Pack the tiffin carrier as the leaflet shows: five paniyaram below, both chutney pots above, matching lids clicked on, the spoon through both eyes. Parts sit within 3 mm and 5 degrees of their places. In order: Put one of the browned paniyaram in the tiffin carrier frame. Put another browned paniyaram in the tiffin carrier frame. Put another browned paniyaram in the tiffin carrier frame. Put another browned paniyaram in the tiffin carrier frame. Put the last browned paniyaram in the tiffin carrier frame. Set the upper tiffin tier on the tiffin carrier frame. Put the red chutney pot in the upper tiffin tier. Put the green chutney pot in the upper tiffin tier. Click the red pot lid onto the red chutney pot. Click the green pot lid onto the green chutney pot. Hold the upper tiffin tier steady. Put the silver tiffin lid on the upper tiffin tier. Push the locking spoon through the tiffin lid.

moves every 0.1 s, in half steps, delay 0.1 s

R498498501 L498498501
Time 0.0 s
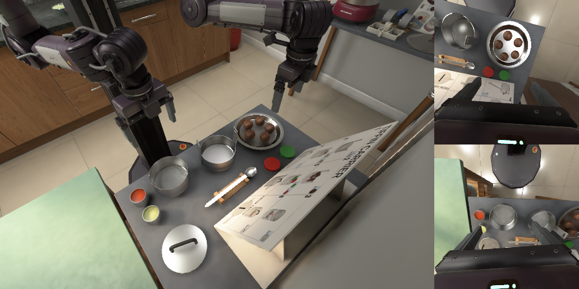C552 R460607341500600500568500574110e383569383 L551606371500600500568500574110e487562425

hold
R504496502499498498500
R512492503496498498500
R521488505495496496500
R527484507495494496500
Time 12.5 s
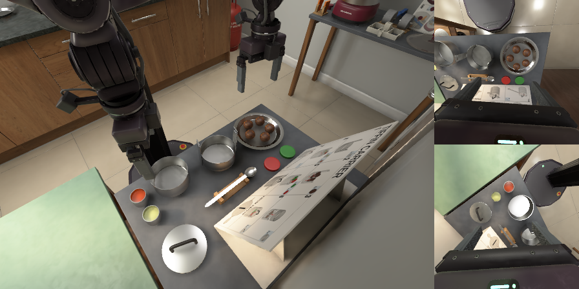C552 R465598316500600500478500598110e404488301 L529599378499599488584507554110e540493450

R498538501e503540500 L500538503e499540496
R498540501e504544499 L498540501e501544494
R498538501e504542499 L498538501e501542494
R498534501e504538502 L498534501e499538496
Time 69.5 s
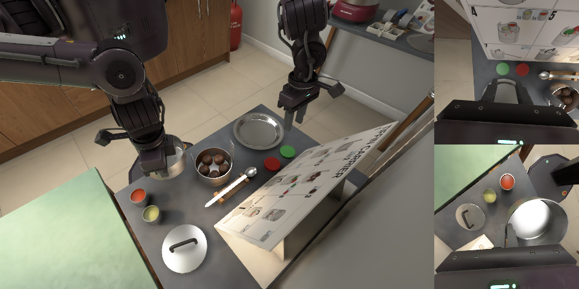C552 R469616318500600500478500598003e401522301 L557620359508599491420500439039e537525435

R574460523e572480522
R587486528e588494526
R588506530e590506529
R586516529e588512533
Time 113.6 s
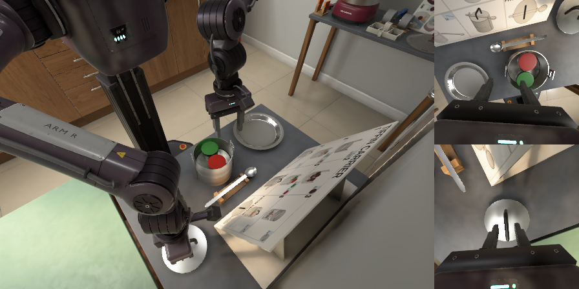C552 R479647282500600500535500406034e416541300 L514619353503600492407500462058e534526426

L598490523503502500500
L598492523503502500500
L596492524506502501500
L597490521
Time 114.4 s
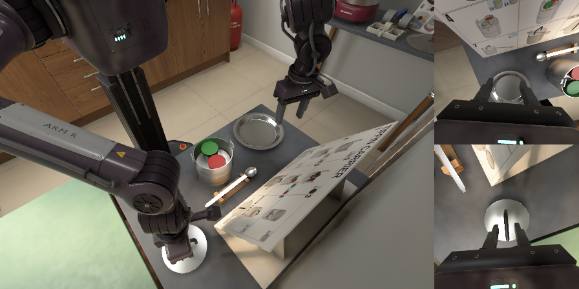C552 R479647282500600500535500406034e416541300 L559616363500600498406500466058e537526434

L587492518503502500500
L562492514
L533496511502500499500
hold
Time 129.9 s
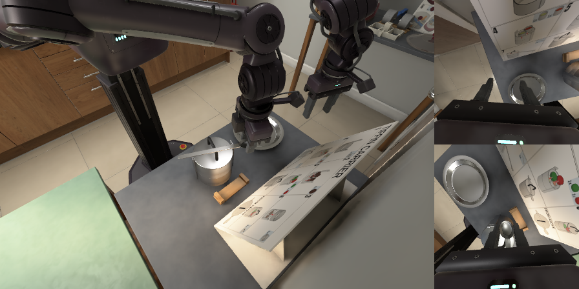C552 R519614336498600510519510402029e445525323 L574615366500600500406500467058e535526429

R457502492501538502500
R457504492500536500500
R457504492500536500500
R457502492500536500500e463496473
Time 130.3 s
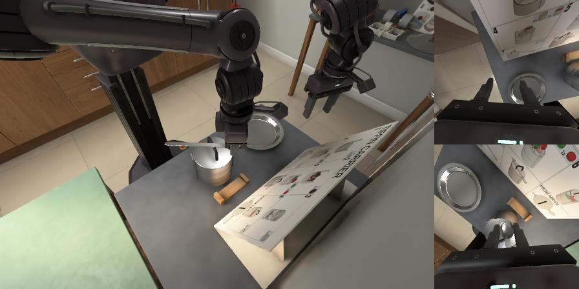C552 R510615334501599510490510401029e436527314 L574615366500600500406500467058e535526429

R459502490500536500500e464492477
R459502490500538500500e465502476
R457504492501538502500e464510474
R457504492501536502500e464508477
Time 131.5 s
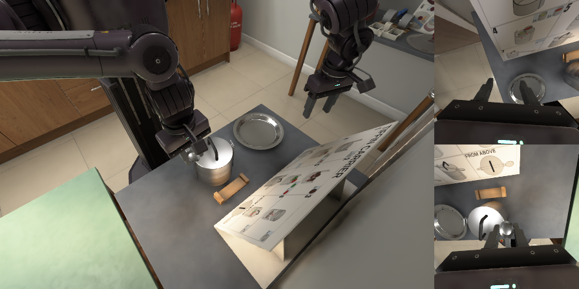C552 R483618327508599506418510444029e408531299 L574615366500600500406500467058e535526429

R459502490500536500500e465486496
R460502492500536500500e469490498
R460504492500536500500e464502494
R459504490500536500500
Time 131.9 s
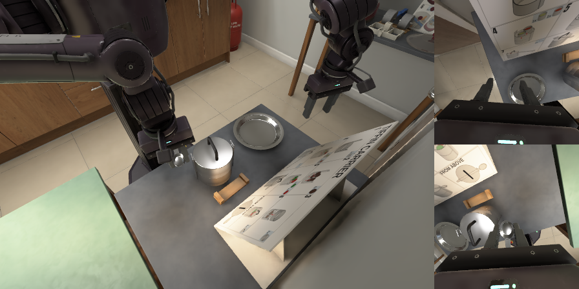C552 R474619325510599503405511469029e399530298 L573615366500600500406500467058e535526429

R459504490500538500500
R457504492500538500500
R457504492500536503500
R458502493500536503500
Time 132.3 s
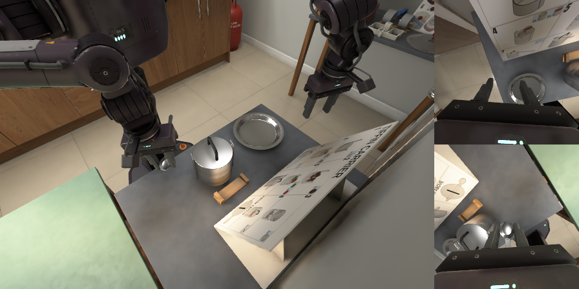C552 R465620322511599500401511498029e390532297 L573615366500600500406500467058e535526429

R460502492500536500500
R459504490500536500500
R457504492500538500500
R458504493500538500500
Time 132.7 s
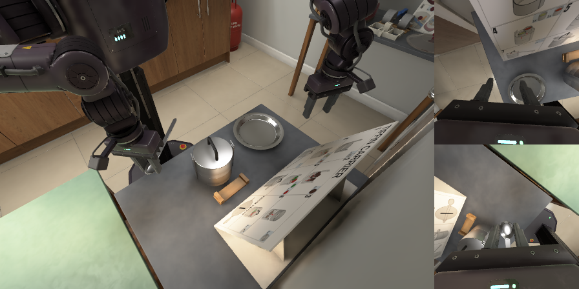C552 R456621320510599497404510526029e381535297 L574615366500600500406500467058e535526429

R460504492500536500500e466504505
R459502490500536500500
R457502492500536500500
R458504493500536500500
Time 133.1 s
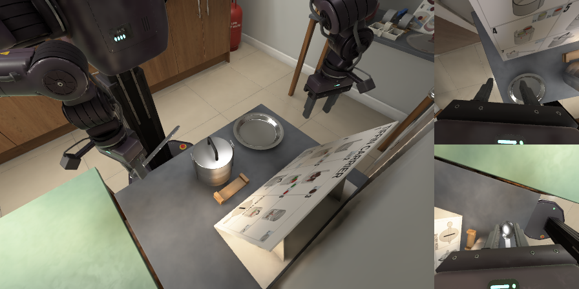C552 R447622318509599495416511553029e372537299 L573615366500600500406500467058e535526429

R458504493500538500500
R460502492498538501500
R460504492500536503500
R466514495501536502500
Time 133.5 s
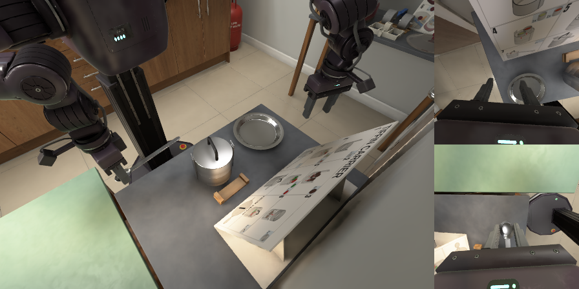C552 R438623315507599492434511575029e364540301 L573615366500600500406500467058e535526429

R475526496500536500500
R491532501500534500500
R509532506500528500500
R520524510499516498500e537492486
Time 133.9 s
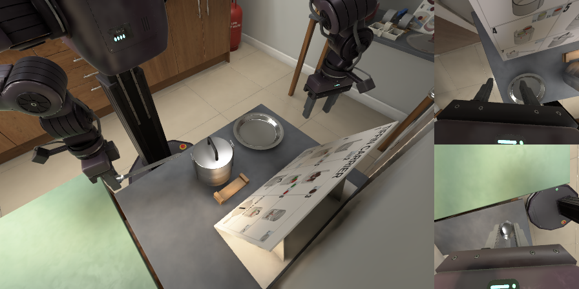C552 R434629315504600491456510589029e365542300 L573614366500600500406500467058e535526429

R522510514
R514500509
hold
hold
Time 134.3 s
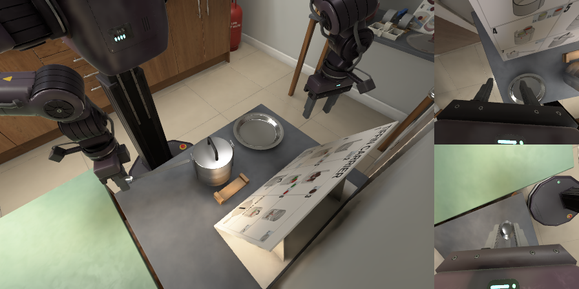C552 R438632316504599490461511591029e370541299 L574615366500600500406500467058e535526429

hold
hold
hold
R502498503
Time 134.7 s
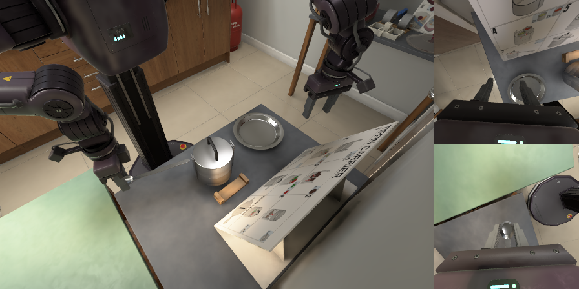C552 R438632316504599490460511591029e369541299 L573615366500600500406500467058e535526429

hold
hold
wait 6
L492498499500498500500
L483498493500494500500
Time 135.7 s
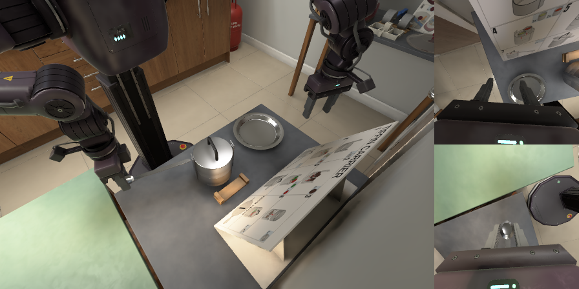C552 R438632316504599490460511591029e370541299 L573614366500600500406500466058e535526429

L460500479500486500500
L441500466500478500500
L435498461500474500500
L439498463500476500500
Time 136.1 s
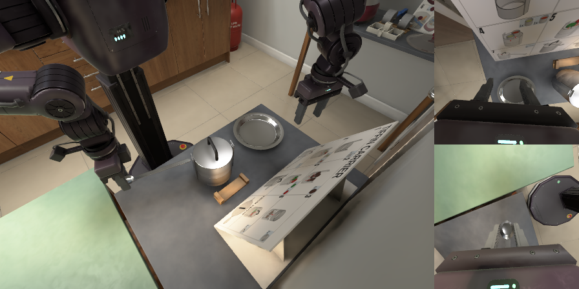C552 R438632316504599490460511591029e370541299 L562614359500600500412500452058e534527426

L458500476500484500500
L477500489498492501500
L492498499498496501500
hold
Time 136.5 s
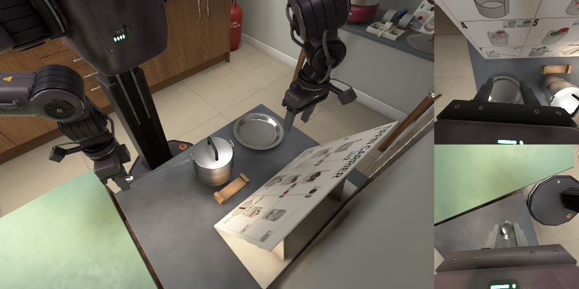C552 R438632316504599490460511591029e370541299 L556615354500600500416500445058e534527424

hold
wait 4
L501498504
hold
hold
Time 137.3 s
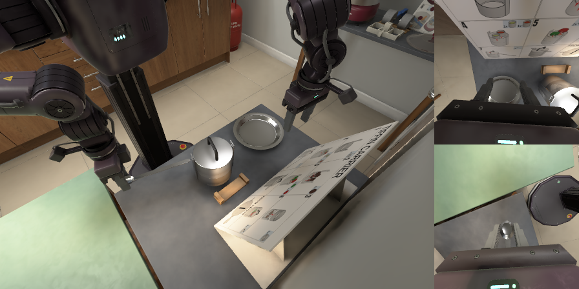C552 R438632316504599490460511591029e370541299 L556614355500600500416500445058e534527424

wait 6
R501500504501500502500
R505500506501498502500
R510498507
R514498509
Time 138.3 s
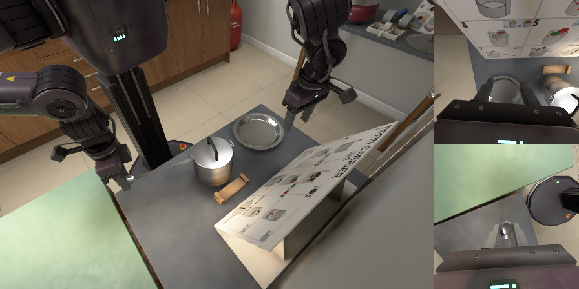C552 R439632317504600491460510591029e372540298 L556614355500600500416500445058e534527424

R515498511
R514498509
R512498506
R508498504
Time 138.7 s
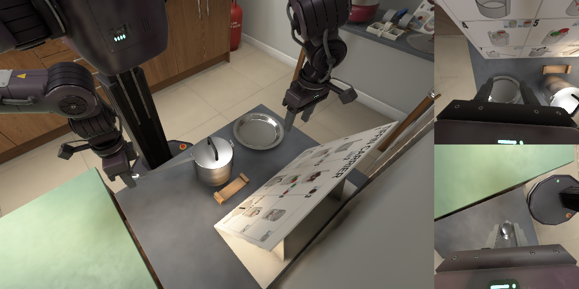C552 R442632319504600491459510591029e377540297 L556614355500600500416500445058e534527424

hold
hold
hold
R510498507
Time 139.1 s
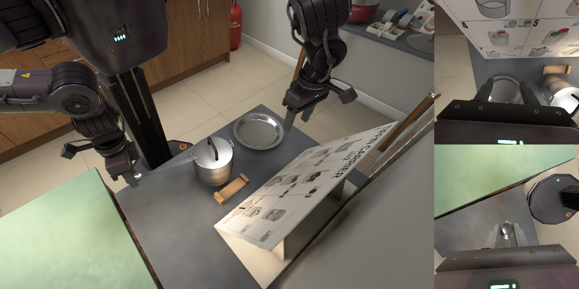C552 R443632319504600491460510591029e377540297 L556614355500600500416500445058e534527424

R523498515
R542500521
R556500526
R563498529
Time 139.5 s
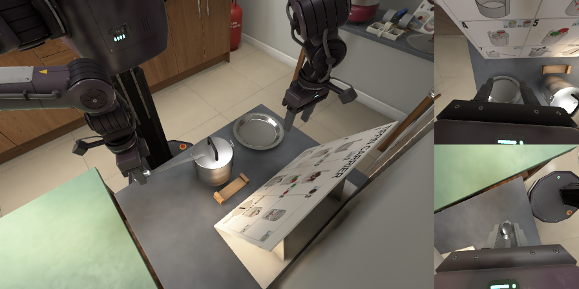C552 R452632323504600491460510591029e389539296 L556614355500600500416500445058e534527424

R564498530e585480505
R558498529e580470511
R549498524e567478514
R538500519e549498509
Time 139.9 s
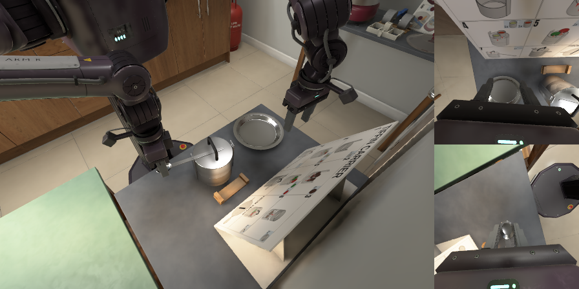C552 R466632329503599491460510591029e406534298 L557614355500600500416500445058e534527424

R532498517e539500509
R528498514e533500508
R529498513
R524498512
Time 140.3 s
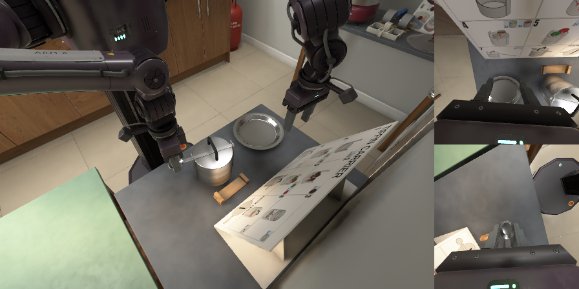C552 R472632331504600491460510591029e414534300 L556614355500600500416500445058e534527424

R517498510
hold
R501498502
hold
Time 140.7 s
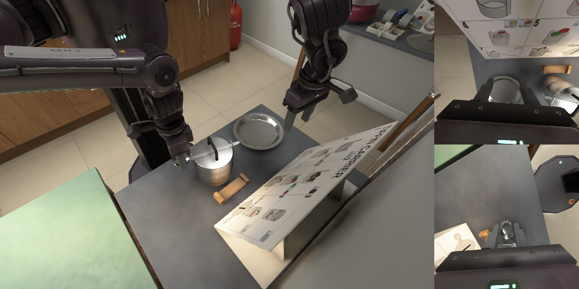C552 R475632332504599491460510591029e416534301 L556614355500600500416500445058e534527424

hold
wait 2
R497500502
R496500501
hold
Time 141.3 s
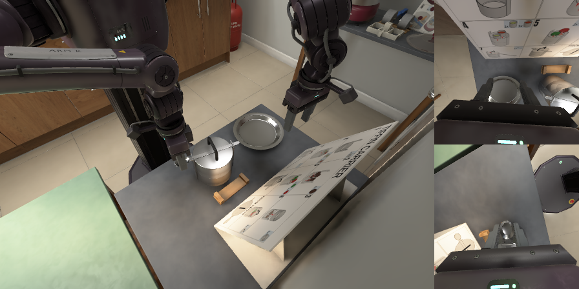C552 R475632332504600491460510591029e416534301 L556614355500600500416500445058e534527424

hold
hold
R498498501500500500526
hold
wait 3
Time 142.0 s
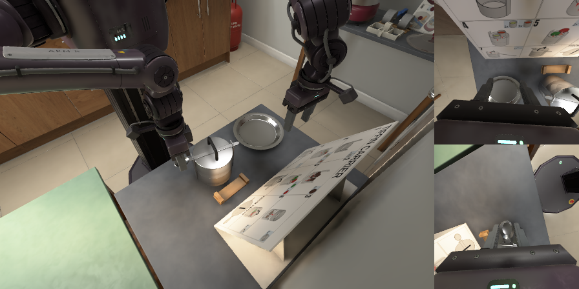C552 R474632332504600491460510591046e416534301 L556614355500600500416500445058e534527424

hold
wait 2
R498494501
R498482501e501482504
R498460501e496458508
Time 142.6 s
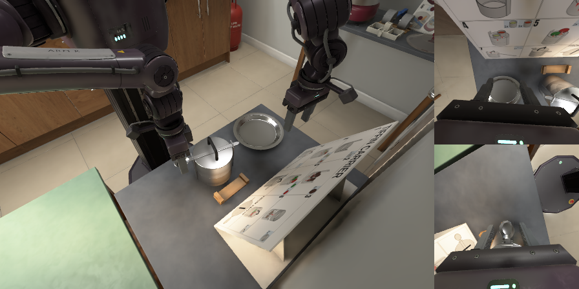C552 R474631332504600491460510591055e416532301 L556614355500600500416500445058e534527424

R497434502e487436512
R480422492e467434512
R452428475e434450501
R432440460e410456498
